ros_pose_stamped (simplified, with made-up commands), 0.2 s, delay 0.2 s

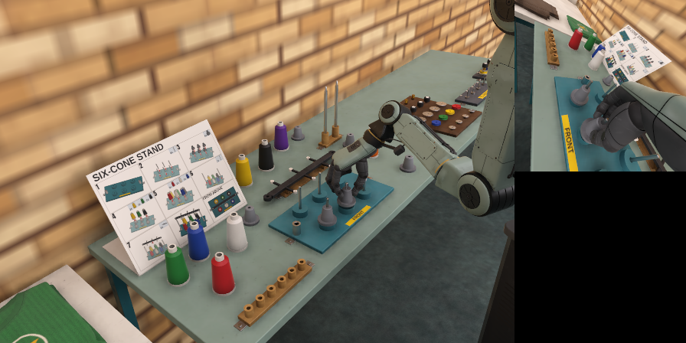R 450 126 903, 0 3 -100, 34 94 3, 23, tips 20 35 148, 30 76 150, 8 76 150, -13 51 67. Base. Camera -505 753 1667, 80 -29 -52, -38 -92 -7
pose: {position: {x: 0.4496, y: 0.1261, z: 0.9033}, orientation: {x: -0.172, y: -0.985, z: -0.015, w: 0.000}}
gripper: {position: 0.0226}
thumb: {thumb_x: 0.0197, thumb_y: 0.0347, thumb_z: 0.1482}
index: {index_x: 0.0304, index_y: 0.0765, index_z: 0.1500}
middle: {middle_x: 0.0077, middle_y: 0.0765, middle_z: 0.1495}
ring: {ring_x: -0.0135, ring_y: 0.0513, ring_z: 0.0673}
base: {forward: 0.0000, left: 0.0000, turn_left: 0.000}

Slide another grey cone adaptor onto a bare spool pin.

pose: {position: {x: 0.4499, y: 0.1261, z: 0.8915}, orientation: {x: -0.173, y: -0.985, z: -0.015, w: -0.001}}
gripper: {position: 0.0078}
thumb: {thumb_x: 0.0207, thumb_y: 0.0463, thumb_z: 0.1452}
index: {index_x: 0.0295, index_y: 0.0699, index_z: 0.1476}
middle: {middle_x: 0.0082, middle_y: 0.0716, middle_z: 0.1479}
ring: {ring_x: -0.0134, ring_y: 0.0505, ring_z: 0.0679}
